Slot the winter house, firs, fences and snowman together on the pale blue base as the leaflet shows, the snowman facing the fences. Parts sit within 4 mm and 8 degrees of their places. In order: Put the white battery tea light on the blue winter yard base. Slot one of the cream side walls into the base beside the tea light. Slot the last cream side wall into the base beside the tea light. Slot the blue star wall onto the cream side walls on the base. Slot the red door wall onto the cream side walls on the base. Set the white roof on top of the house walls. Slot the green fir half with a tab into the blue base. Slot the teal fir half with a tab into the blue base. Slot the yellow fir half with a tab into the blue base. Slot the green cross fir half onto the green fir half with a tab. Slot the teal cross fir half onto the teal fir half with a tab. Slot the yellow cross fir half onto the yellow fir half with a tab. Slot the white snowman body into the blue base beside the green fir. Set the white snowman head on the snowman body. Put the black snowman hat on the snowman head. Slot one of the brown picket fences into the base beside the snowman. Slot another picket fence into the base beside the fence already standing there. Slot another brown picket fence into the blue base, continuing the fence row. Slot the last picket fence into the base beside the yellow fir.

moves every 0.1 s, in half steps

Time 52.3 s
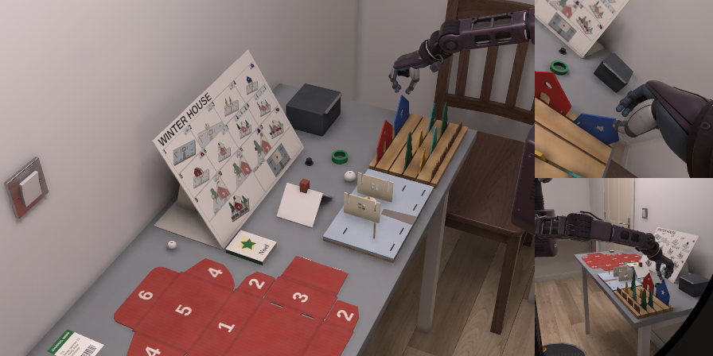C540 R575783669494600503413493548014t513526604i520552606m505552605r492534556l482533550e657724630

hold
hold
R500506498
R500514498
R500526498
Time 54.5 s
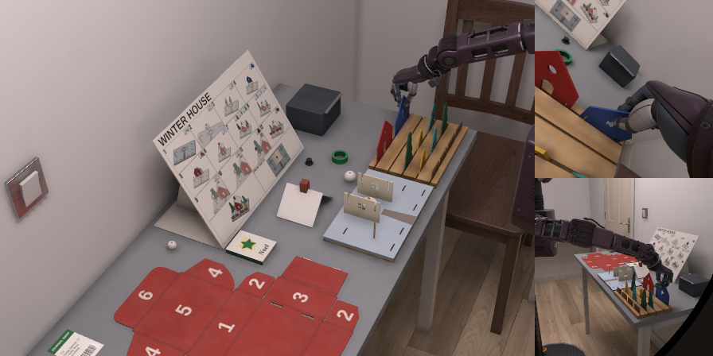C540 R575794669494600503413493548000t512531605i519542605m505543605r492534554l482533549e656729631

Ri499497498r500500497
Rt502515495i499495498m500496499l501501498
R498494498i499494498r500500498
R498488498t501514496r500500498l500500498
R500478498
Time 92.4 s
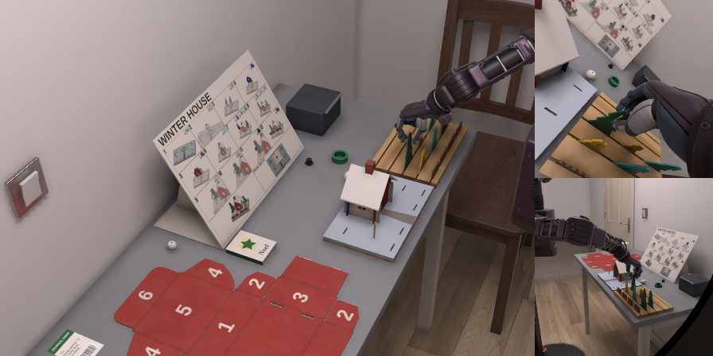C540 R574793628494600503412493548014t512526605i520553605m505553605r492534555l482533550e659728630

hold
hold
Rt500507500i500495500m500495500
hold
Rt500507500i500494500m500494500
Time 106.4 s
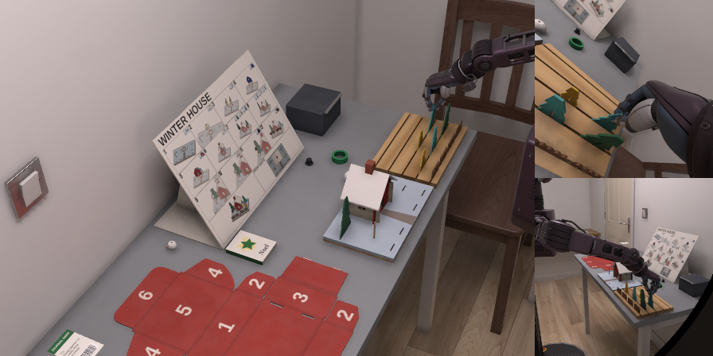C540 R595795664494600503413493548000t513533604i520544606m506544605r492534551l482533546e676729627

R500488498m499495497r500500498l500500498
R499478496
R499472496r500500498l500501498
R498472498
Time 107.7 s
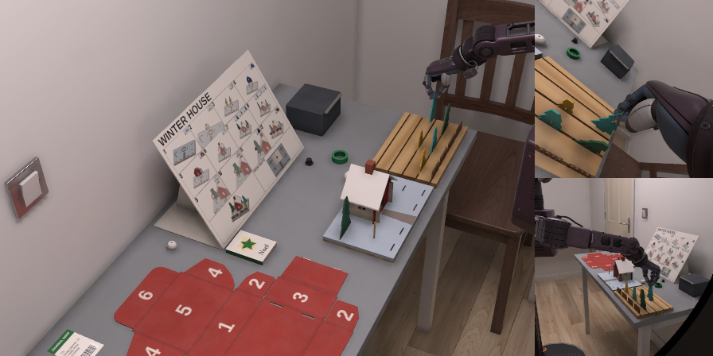C540 R594785663493600503413493548000t513533604i520544606m505544605r491535547l482535543e678727626

R466452458e492478501
R449454439e477472504
R437466425498498500500e462476508
R430478418e450480510
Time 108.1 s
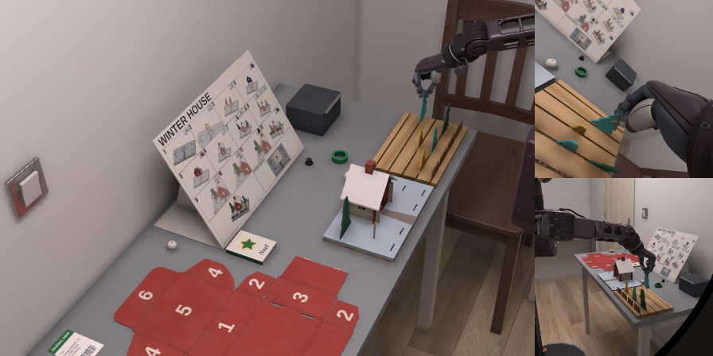C540 R584777651494600503412493548000t513533604i520544606m505544605r491535547l482535543e673722627

R427490413e441484511
R427498411e436486510
R427504411498500500500e428490508
R427506411498498502500e422494505
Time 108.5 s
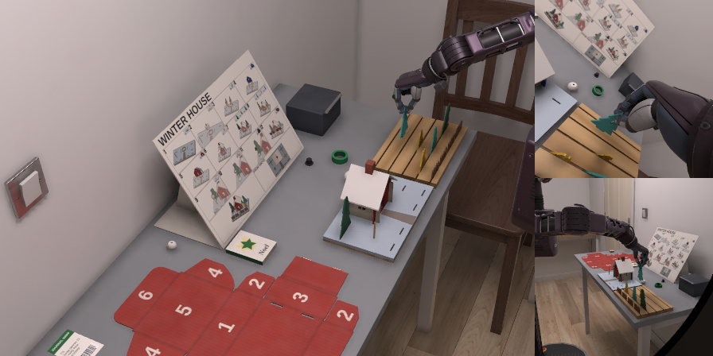C540 R569776634494600502412494547000t513533604i520544606m505544605r491535547l482535543e660719629

R429510413498498502500e417496501
R431518416
R436526423
R446534432
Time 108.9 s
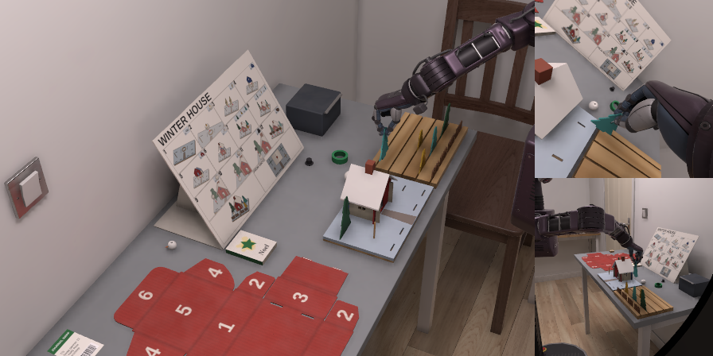C540 R555781618493600501412494547000t513533604i520544606m505544605r491535547l482535543e642719629

R465544454
R482548475
R494542489
R497528495
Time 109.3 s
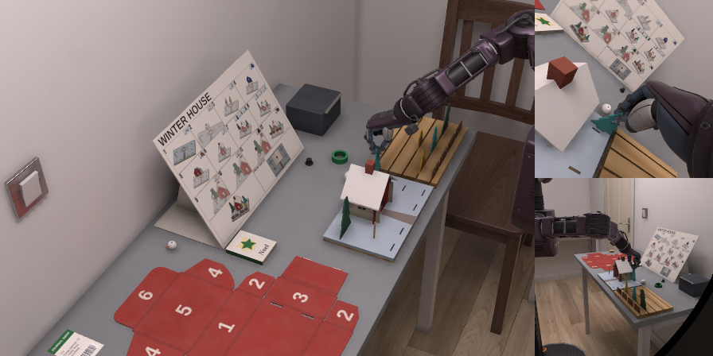C540 R552790613493600501412494547000t513533604i520544606m505544605r491535547l482535543e635726628

R498512498
R500504498
hold
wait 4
R500502498
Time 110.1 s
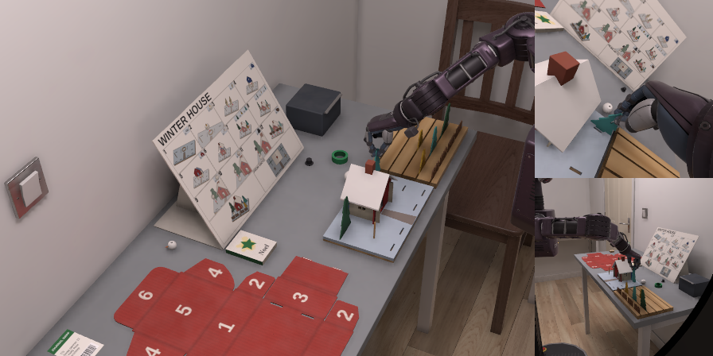C540 R552791613493600501412493547000t513533604i520544606m505544605r491535547l482535543e634727628

R500506498
R501508496
R499506496
R498504498
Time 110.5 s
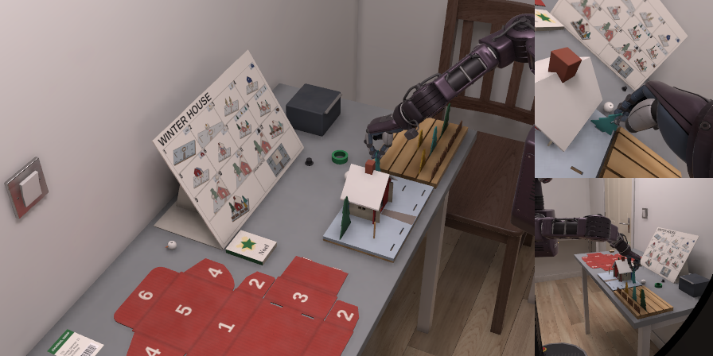C540 R552792613493600501412493547000t513533604i520544606m505544605r491535547l482535543e634728628

R500504498
R500504498
R500504498e500496500
R500506498
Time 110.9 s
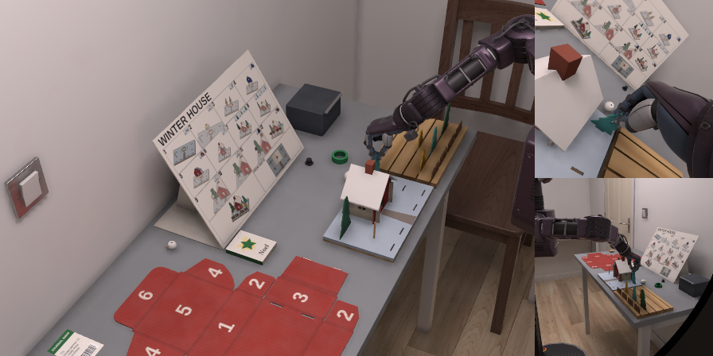C540 R552793613493600501412493547000t513533604i520544606m505544605r491535547l482535543e634728628

R500506498
R501508496
R499506496
R498504498
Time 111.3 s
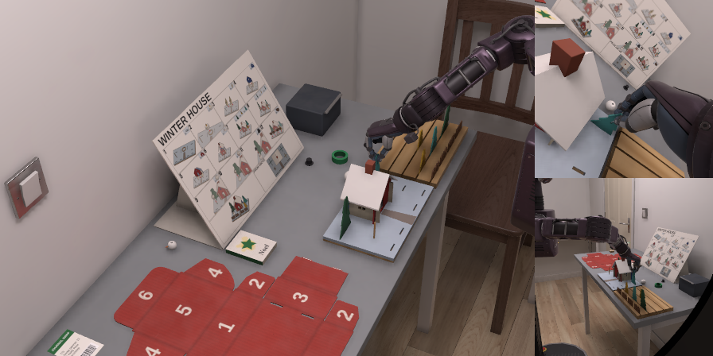C540 R552795613493600501412493547000t513533604i520544606m505544605r491535547l482535543e633729628

R500502498
hold
hold
hold
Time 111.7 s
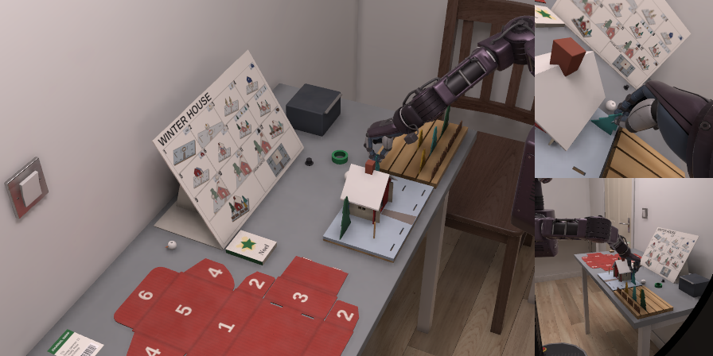C540 R552795613493600501412493547000t513533604i520544606m505544605r491535547l482535543e634729628

Rt500506498i499496498m500498499
Rt500499500i500499500m500499500
Rt500498500i500502500m500502500
Rt500496500i500504500m500504500
Rt500494500i500510500m500508500r500500501l500500501
Ri500508500l501498504
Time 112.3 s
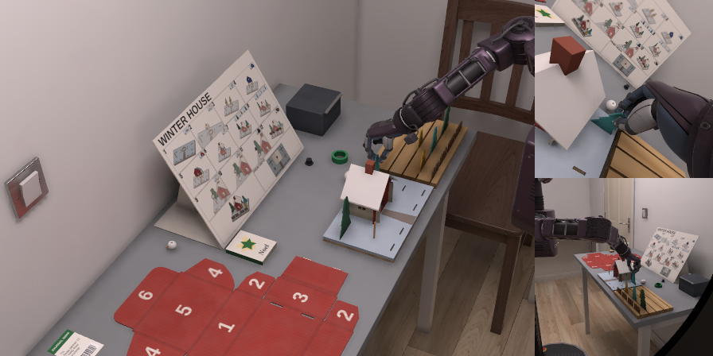C540 R552795613493600501412493547008t512529604i520549606m505549605r491535547l481535543e634729628

Rt500497500i500504500r500499505l500499503
Rr500499504l501498504
R498496498l500499503
R498490498r500500502
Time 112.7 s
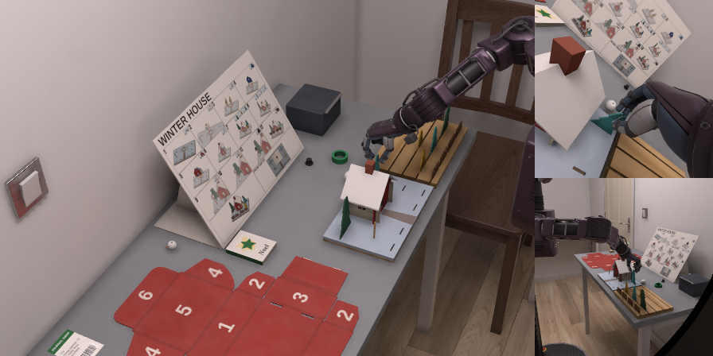C540 R552795613493600501412493547015t512526604i520553606m505553605r492534552l482533548e633729628

R500478498
R502466498r500500502l501500501
R510456502
R521448506r500500502
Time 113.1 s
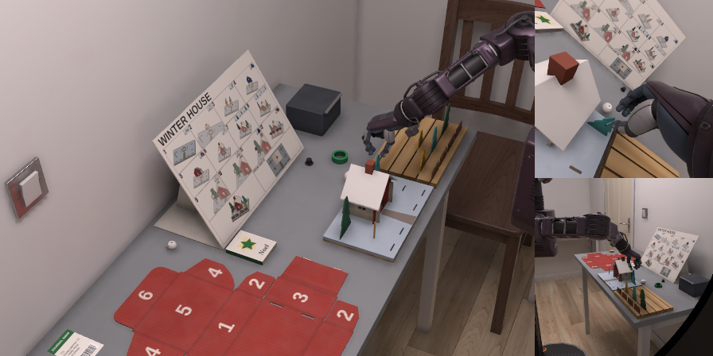C540 R552789613493600501412493547015t512526604i520553606m505553605r492534554l482533549e635726629

R541452511l500500501e550466506
R562462516502502498500e568472507
R581478524e584484506
R592494529502502498500
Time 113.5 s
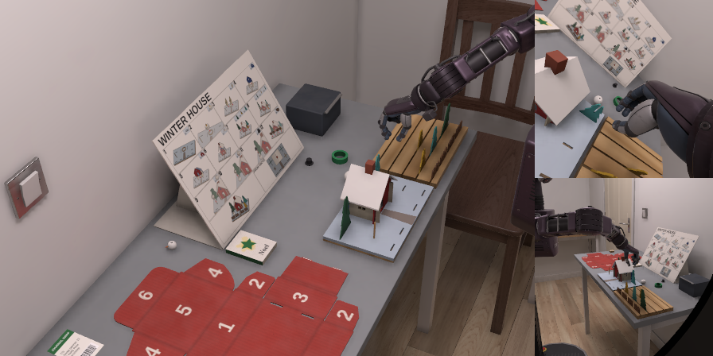C540 R564781617493600502412493548015t512526604i520553606m505553605r492534555l482533550e648721630

R590510529
R579526525
R556540517502502498500
R533552509
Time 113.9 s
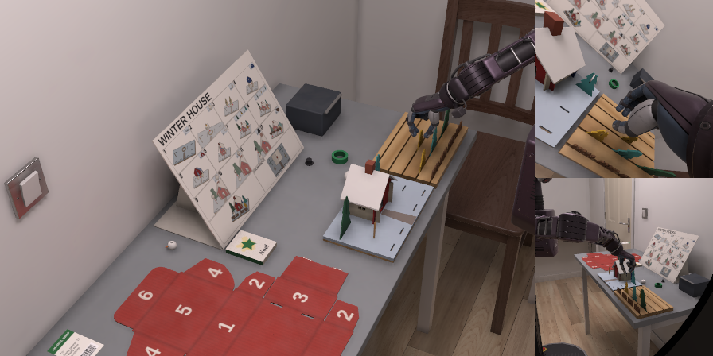C540 R580786623493600503413493548015t512526604i520553606m505553605r492534555l482533550e666725629

R514550502
R504538499
R500520498
R498508498
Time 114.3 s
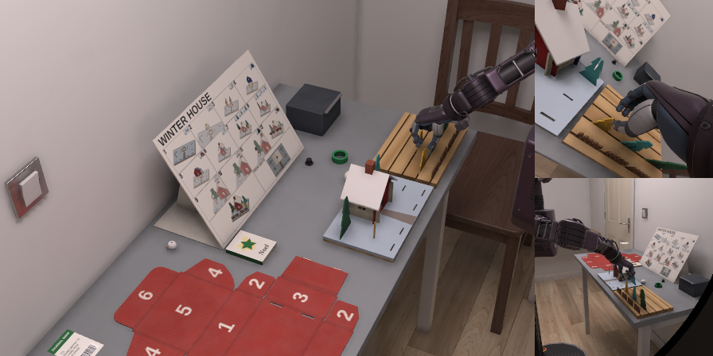C540 R582794623494600504413493549015t512526604i520553606m505553605r492534555l482533550e666729630

hold
hold
hold
hold
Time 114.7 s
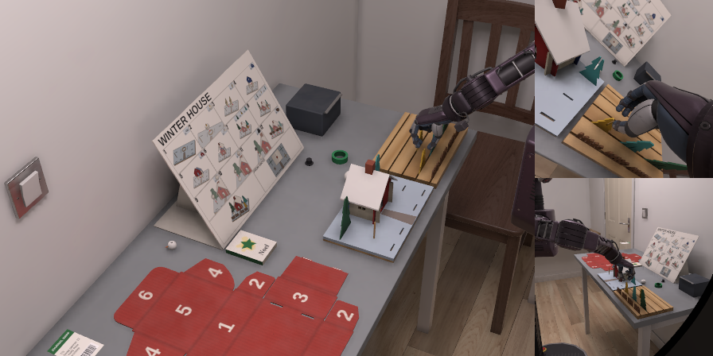C540 R582794623494600504413493549015t512526604i520553606m505553605r492534555l482533550e666730630

hold
hold
hold
hold
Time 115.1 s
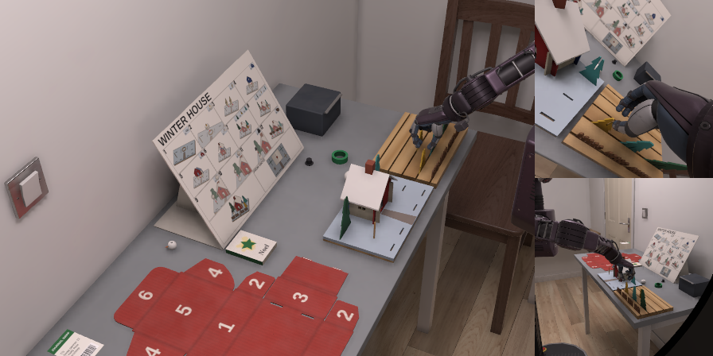C540 R582794623494600504413493549015t512526604i520553606m505553605r492534555l482533550e666730630

hold
R500500498
R500506498
R500516498e498500502
